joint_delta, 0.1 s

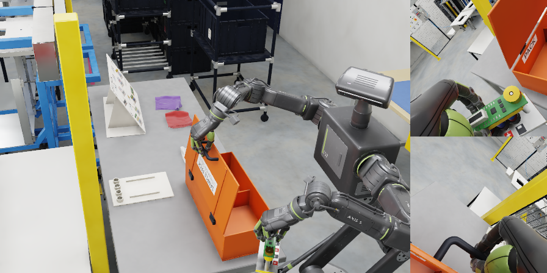R joints 107 16 -78 70 75 -90 48, 590 -46 318, -9 -2 -100, 99 9 -9, 0, tips 13 41 123, 19 52 126, 6 48 122, -10 43 56, -22 41 51. L joints 116 76 -96 106 97 -70 8, 470 339 259, 0 0 -100, -91 40 0, 26, tips 15 -29 124, 24 -70 125, 7 -70 126, -10 -43 56, -22 -42 51. Torso joints 417. Base. Camera 922 1227 1257, -21 -81 -55, -97 23 3

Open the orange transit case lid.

R499482505448501511465500t495517493i500483493m499496498r500500500l501500500 L502500502500501498501485t505465484i498519494m498518493r500501500l500500500 B500500500
